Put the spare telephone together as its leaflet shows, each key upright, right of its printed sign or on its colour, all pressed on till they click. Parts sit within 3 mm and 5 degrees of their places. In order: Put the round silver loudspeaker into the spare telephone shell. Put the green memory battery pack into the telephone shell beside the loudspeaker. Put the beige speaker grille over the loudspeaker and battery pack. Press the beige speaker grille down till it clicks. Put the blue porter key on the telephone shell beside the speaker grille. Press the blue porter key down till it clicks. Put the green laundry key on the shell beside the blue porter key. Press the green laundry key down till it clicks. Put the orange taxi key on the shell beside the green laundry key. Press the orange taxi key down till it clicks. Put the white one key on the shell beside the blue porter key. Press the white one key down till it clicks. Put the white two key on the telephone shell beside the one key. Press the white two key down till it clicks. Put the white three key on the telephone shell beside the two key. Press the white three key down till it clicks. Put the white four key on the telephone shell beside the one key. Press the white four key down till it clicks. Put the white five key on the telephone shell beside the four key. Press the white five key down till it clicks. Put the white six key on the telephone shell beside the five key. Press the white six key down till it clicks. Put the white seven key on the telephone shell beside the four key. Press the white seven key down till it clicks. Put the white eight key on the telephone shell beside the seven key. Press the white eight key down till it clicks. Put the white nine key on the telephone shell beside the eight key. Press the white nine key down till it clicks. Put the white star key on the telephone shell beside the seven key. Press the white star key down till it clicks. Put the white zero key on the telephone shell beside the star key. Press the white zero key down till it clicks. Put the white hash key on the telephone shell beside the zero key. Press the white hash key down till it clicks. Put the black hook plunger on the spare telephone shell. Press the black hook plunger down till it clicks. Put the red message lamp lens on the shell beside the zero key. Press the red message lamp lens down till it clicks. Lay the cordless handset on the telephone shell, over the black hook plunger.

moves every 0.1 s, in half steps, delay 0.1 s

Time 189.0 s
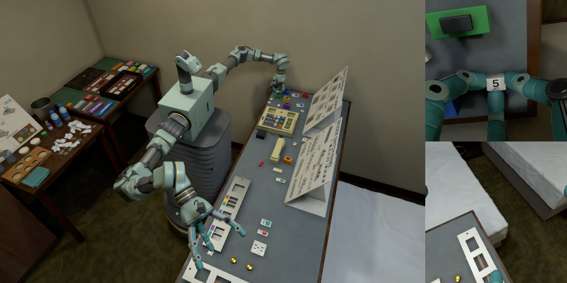C546 R493686329551549429415544470142t500418647i571541647m429541647e414701395 L604791655500600500400500503013t500518646i514490646m492495643e535719657

L499486502
L499470502
L499440502500504500500i494510496
L497416498500510500500
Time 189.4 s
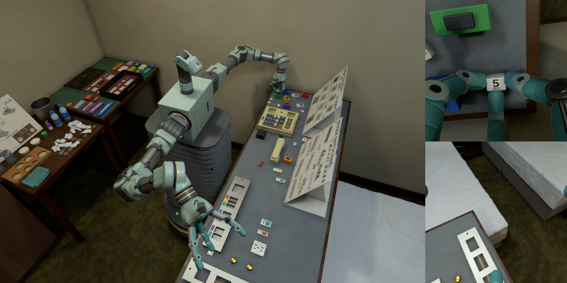C546 R494686329551549429415544470142t500418647i571541647m429541647e414701395 L604789655500600500400500503013t500518646i514490646m492495643e534718657

L494414488500534500500
L491430476500558500500
L489452462500578500500
L486468452500586500500
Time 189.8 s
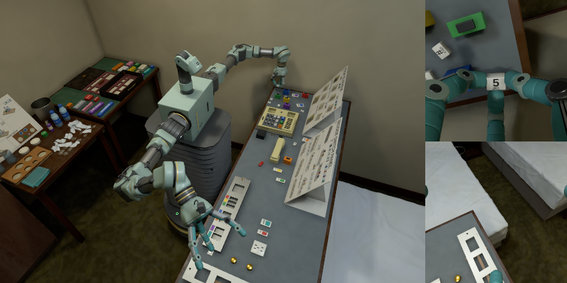C546 R493686329551549429415544470142t500418647i571541647m429541647e414701395 L603776652500600500403500524013t500518646i515490646m492495643e533717658

L483478447500588500500
L482484444500588500500m500501500
L482488441500588500500
L482492441499588502500
